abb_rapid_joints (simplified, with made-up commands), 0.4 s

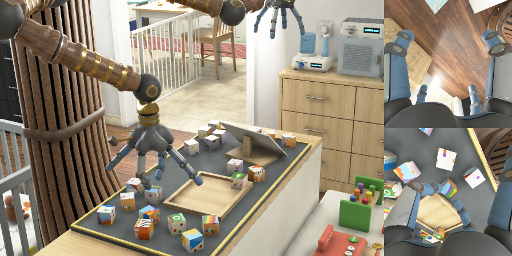R joints 73 91 -125 118 73 -59 -42, 504 -427 83, 0 -1 -100, -1 100 -1, 47, tips 0 -33 179, 146 0 157, 0 33 179, -146 0 157. L joints 14 65 60 81 -58 -112 9, 574 755 290, 0 0 -100, 0 -100 0, 195, tips 0 110 179, 110 0 179, 0 -110 179, -110 0 179. Torso joints 468. Base. Camera 1180 -1656 801, -38 85 -37, 92 39 -4
T_ROB_R: MoveAbsJ [73.1,91.4,-125.1,117.6,72.9,-58.9,-41.6], v10, fine, tool0;
T_ROB_R: g_MoveTo 46.6;
T_ROB_R: Set_thumb [0.0,-32.8,178.7];
T_ROB_R: Set_index [146.4,0.0,157.2];
T_ROB_R: Set_middle [-0.1,33.4,179.3];
T_ROB_R: Set_ring [-146.0,0.0,157.4];
T_ROB_L: MoveAbsJ [13.8,65.2,59.7,80.6,-57.9,-112.4,8.9], v10, fine, tool0;
T_ROB_L: g_MoveTo 195.4;
T_ROB_L: Set_thumb [0.0,109.7,178.8];
T_ROB_L: Set_index [109.8,0.0,178.8];
T_ROB_L: Set_middle [0.0,-109.8,178.8];
T_ROB_L: Set_ring [-109.8,0.0,178.8];
Set_torso [468.1];
Set_base [0.0,0.0,0.0];

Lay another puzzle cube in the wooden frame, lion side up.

T_ROB_R: MoveAbsJ [72.9,88.9,-126.8,115.6,70.7,-57.7,-42.4], v80, fine, tool0;
T_ROB_R: g_MoveTo 43.1;
T_ROB_R: Set_thumb [0.0,-30.9,178.7];
T_ROB_R: Set_index [146.2,0.0,157.3];
T_ROB_R: Set_middle [-0.1,29.4,178.3];
T_ROB_R: Set_ring [-146.3,0.0,156.9];
Set_base [0.0,0.1,0.0];
